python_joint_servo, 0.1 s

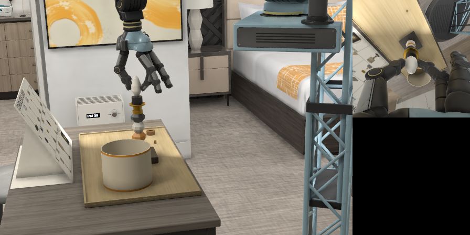R joints -68 53 -58 129 -107 -45 -36, 515 173 275, -1 0 -100, -99 10 1, 27, tips 0 -26 176, 30 104 173, 0 24 178, -30 95 175. Torso joints 768. Camera -218 1822 683, 33 -90 -28, -94 -33 -3
arm.servo_j([-1.190, 0.919, -1.004, 2.254, -1.875, -0.782, -0.633])
arm.gripper.move(0.027)
arm.move_thumb(0.000, -0.026, 0.176)
arm.move_index(0.030, 0.104, 0.173)
arm.move_middle(0.000, 0.024, 0.178)
arm.move_ring(-0.030, 0.095, 0.175)
torso.move(0.768)

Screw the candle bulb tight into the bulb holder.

arm.servo_j([-1.221, 0.960, -1.044, 2.254, -1.835, -0.825, -0.270])
arm.gripper.move(0.012)
arm.move_thumb(0.000, -0.017, 0.173)
arm.move_index(0.030, 0.102, 0.173)
arm.move_middle(0.000, 0.008, 0.172)
arm.move_ring(-0.030, 0.094, 0.176)
torso.move(0.769)
